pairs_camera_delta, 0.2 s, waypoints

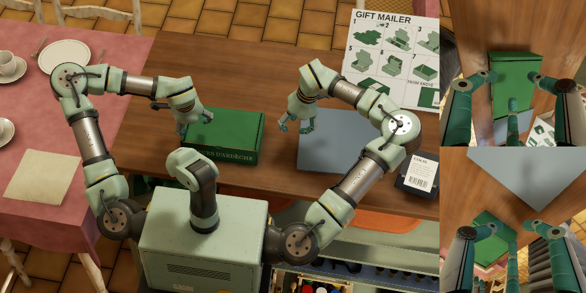R 220 -64 1834, -14 51 85, -6 85 -52, 40, tips 0 -28 147, 24 14 146, -24 14 146. L -83 -79 1842, 9 28 96, -43 -85 29, 60, tips 0 37 147, 33 -19 146, -33 -19 147. Base. Camera 1555, -3 -61 -79

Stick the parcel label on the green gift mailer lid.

R: position x=+66 y=+24 z=-23 rotation rx=+7.4 ry=+5.8 rz=+1.6 grip=+1 thumb thumb_x=+0 thumb_y=-1 thumb_z=+0 index index_x=+0 index_y=+0 index_z=+0 middle middle_x=+0 middle_y=+0 middle_z=+0 | L: position x=+1 y=+0 z=-1 rotation rx=+0.1 ry=-0.1 rz=+0.0 grip=+1 thumb thumb_x=+0 thumb_y=+0 thumb_z=+0 index index_x=+0 index_y=+0 index_z=+0 middle middle_x=+0 middle_y=+0 middle_z=+0 | base forward=+0 left=+0 turn_left=+0.0
